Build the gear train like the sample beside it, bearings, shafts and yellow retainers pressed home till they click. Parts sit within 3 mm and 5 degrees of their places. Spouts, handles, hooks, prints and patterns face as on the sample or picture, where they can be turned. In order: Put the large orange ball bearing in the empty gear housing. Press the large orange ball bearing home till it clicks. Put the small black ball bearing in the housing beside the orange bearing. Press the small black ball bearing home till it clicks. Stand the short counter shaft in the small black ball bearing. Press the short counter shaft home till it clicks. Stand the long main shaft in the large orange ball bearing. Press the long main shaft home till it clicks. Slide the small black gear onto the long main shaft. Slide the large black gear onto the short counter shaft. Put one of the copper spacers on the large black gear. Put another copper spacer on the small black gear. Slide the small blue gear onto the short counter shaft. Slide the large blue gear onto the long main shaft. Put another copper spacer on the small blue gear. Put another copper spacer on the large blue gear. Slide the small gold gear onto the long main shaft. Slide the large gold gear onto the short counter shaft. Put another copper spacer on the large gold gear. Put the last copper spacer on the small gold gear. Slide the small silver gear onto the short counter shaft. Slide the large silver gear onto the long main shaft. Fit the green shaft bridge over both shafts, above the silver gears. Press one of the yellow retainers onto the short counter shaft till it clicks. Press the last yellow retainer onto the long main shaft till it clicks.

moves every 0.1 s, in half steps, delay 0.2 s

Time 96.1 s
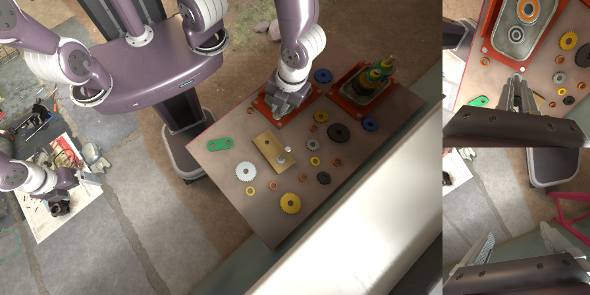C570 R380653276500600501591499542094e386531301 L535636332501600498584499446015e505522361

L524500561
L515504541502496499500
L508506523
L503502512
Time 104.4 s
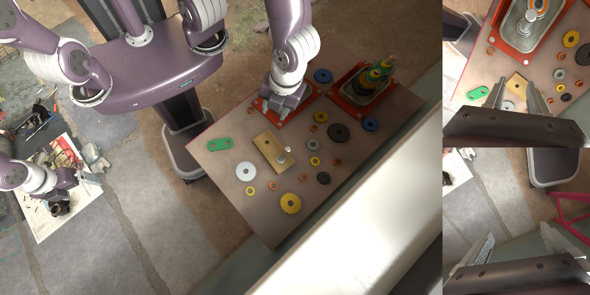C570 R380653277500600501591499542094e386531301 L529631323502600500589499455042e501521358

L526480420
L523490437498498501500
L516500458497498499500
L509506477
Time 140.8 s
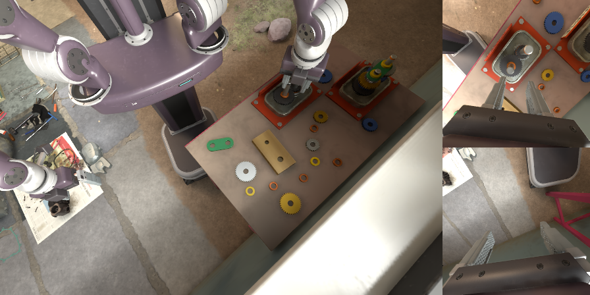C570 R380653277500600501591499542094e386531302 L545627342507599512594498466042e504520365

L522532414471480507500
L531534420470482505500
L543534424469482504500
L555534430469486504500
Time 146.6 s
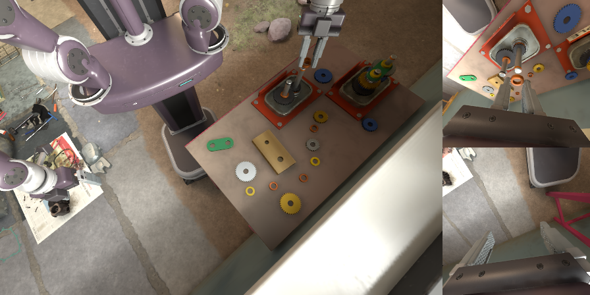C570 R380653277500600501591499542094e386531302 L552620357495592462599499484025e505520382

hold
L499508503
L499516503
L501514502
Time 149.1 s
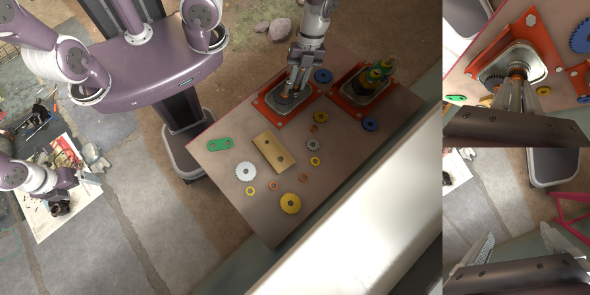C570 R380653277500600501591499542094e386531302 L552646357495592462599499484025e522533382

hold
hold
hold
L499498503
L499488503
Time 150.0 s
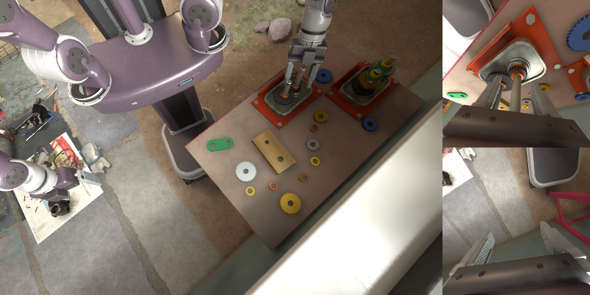C570 R380653277500600501591499542094e386531302 L553642357495593462599499486060e520531382

L514410496507468500500
L540434481507466500500
L566464466507466503500
L579502460507466503500
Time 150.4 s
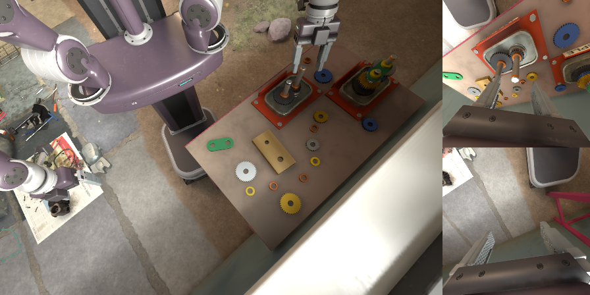C570 R380653277500600501591499542094e386531302 L555623357504594467600499507060e506520382

L582530458507466503500
L582540458506466501500
L581540459506466501500
L578540458506466501500
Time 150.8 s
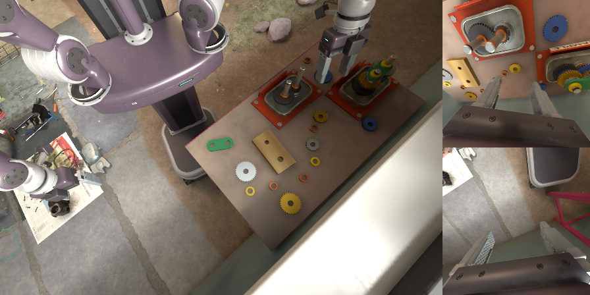C570 R380653277500600501591499542094e386531302 L572625348508596474595500533060e515523376

L578542458506466501500
L578542458506466501500
L576542459506466501500
L576542459504466502500
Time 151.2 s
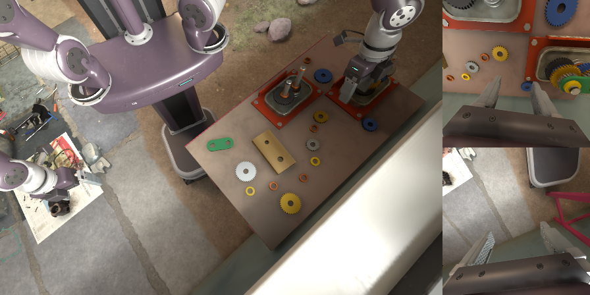C570 R380653277500600501591499542094e386531302 L590634338512598482583500556060e530533368

L574542460505466504500
L562540466504470502500
L548538475503476501500
L531528485502484499500
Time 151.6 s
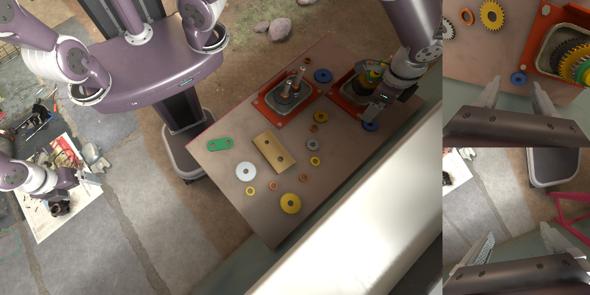C570 R380653276500600501591499542094e386531302 L606643329512599490566500575060e543549359

L514520493500490500500
hold
L500502500
hold
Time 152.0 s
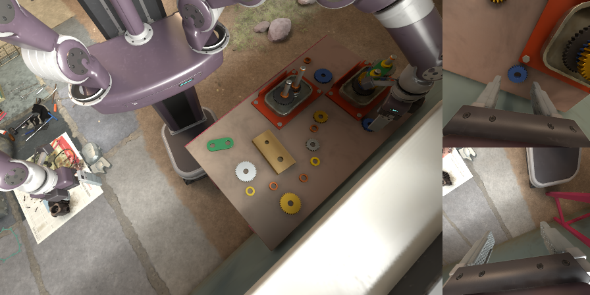C570 R380653277500600501591499542094e386531302 L612649326512599492557499582060e548560355

L498498501
L498500501
L498510501500506500500
L498522501500512500500
L499528503500510500500
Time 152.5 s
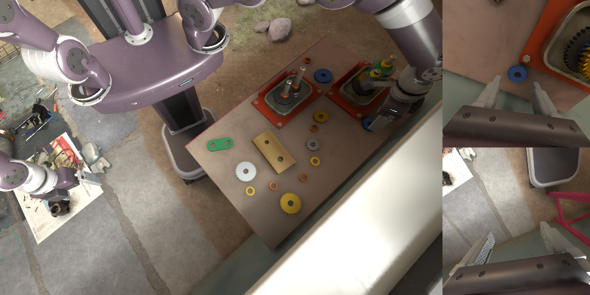C570 R380653277500600501591499542094e386531302 L612650326512599492557499582060e548561355

L499530503500506500500
L498524501
L498512501501502497500
L498504501
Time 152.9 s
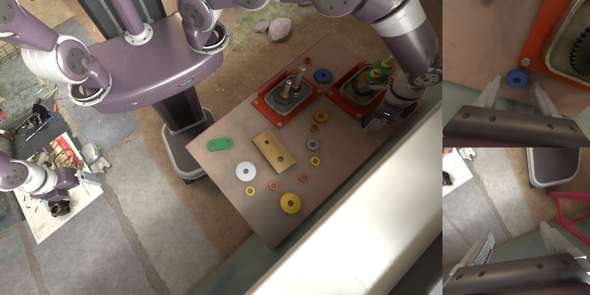C570 R380653277500600501591499542094e386531302 L612656326511599491563500578060e550565355

L498498501500500500500
L498498501
hold
L498498501500500500460
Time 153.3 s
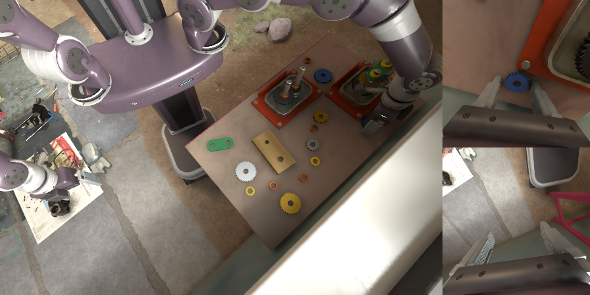C570 R380653277500600501591499542094e386531302 L612658326512599492564499577060e550566354

L498496501500500500460
L498496501500500500460
L498496501499500498490
L497496502499500498490
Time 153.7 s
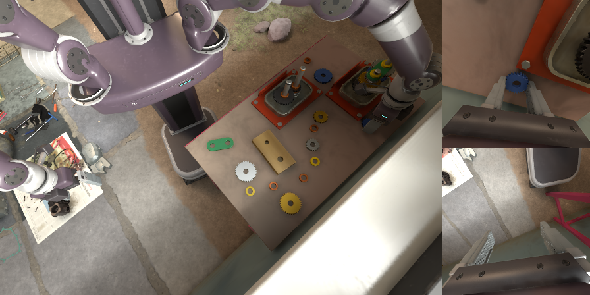C570 R380653277500600501591499542094e386531302 L612658326512599492563499577043e550567354

L495486503500500500490
L491472504500502500500
L471456510500512500500
L449448517500524500500
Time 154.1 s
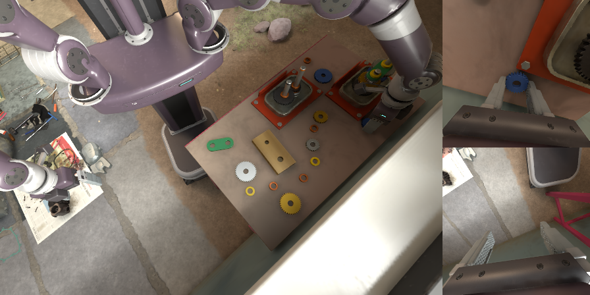C570 R380653277500600501591499542094e386531302 L612657326512599491563499577043e550565355

L432444524501530502500
L422448527501534502500
L418452528501536502500
L416456529499536503500
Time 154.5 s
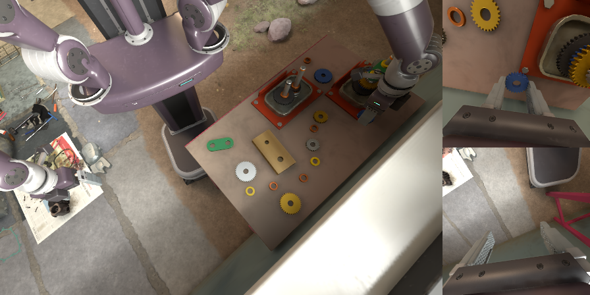C570 R380653277500600501591499542094e386531302 L602647329511599490574498567043e543551358

L414458530499536503500
L414458530501536502500
L414458530501536502500
L413460531501536502500
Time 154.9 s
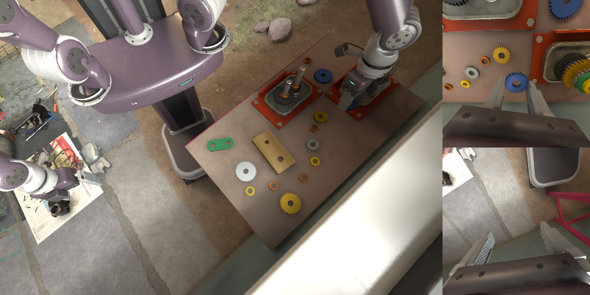C570 R380653277500600501591499542094e386531302 L584638336508599487590499544043e531536363

L413462531501536502500
L413462531501536502500
L413466531502536503500
L414472530501534504500
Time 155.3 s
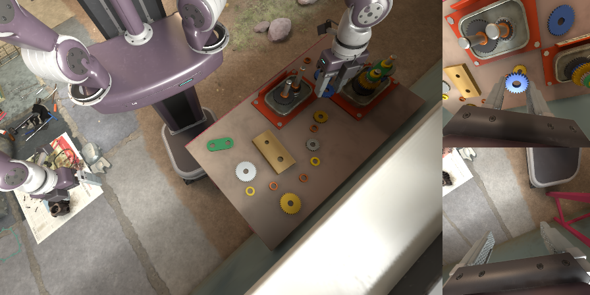C570 R380653276500600501591499542094e386531302 L566629342505599486598498518043e517524369

L425484528499530503500
L437496525501526502500
L461508516501518502500
L481514508500510500500
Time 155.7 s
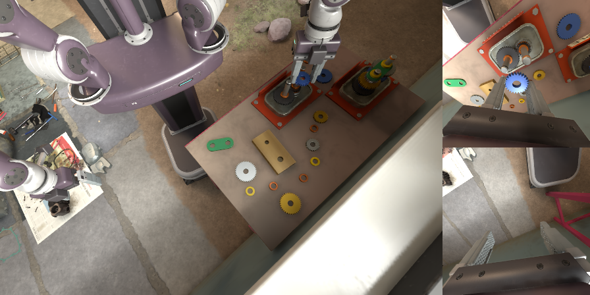C570 R380653277500600501591499542094e386531302 L548624348501599485600498493043e503518375

hold
L498502501
hold
hold
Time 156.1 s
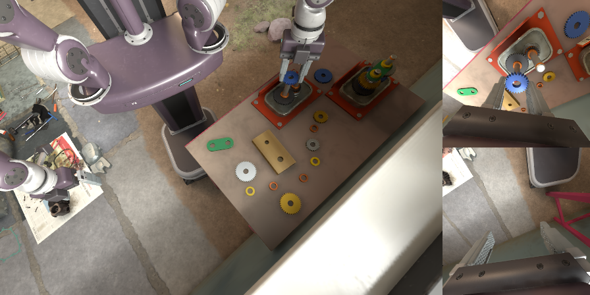C570 R380653277500600501591499542094e386531302 L542626350499599486599499484043e500518376

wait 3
L501500502
hold
hold
L500498500
hold
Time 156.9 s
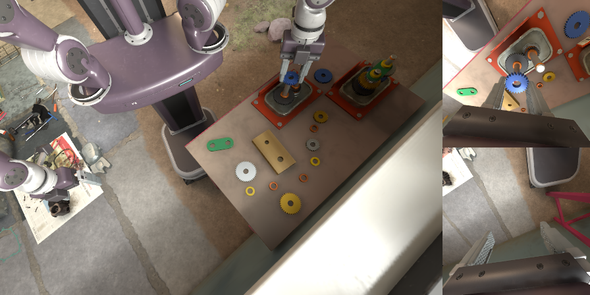C570 R380653277500600501591499542094e386531302 L543626350499599486599499484043e501518376

L500502500501502502500
L499510503
L499514503498500501500
L500510500
L498508501500500500500
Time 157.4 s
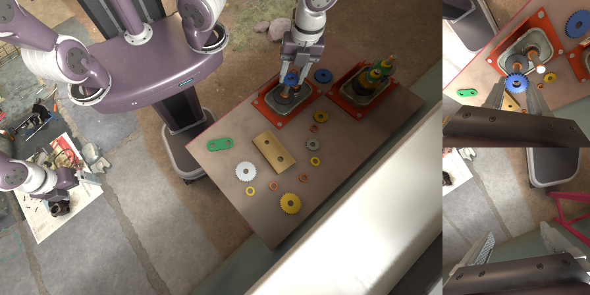C570 R380653277500600501591499542094e386531302 L543628350498599486599500483043e502518375

L498506501
L499504503
hold
hold
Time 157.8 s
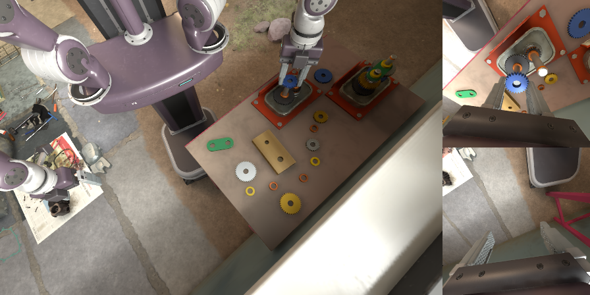C570 R380653277500600501591499542094e386531302 L543630350498599486599500484043e503519375

L500498500
hold
L500504500
L498516501
L499530503
L501544502
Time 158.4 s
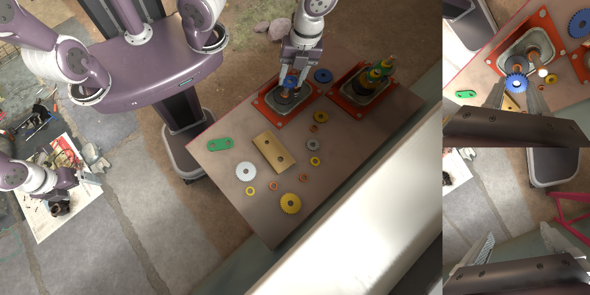C570 R380653277500600501591499542094e386531302 L543631350498599486599500484043e504520375

L501548502
L498542501
L498530501
L501518502
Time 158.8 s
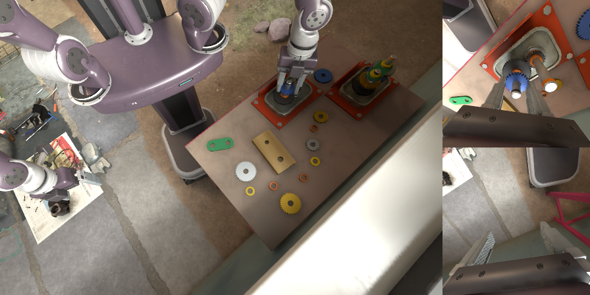C570 R380653277500600501591499542094e386531302 L543640350498599486599500483043e511524372

L499508503
L498502501
hold
hold
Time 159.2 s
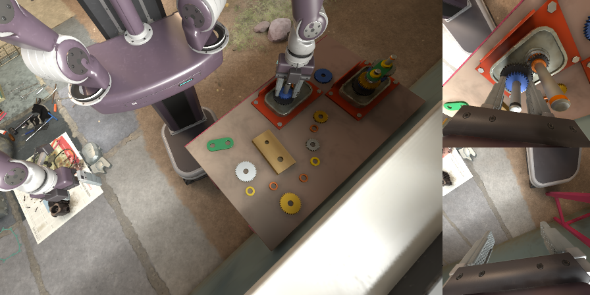C570 R380653277500600501591499542094e386531302 L543645350498599486599500483043e514527371

L501498502500500500533
hold
hold
hold
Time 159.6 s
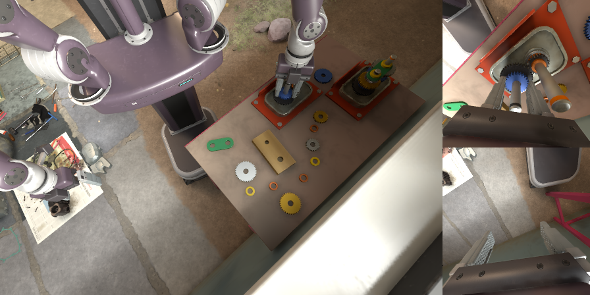C570 R380653277500600501591499542094e386531302 L543645350498599486599500483057e514527371

L498498501
L498486501
L501470502
L510446508502498499500
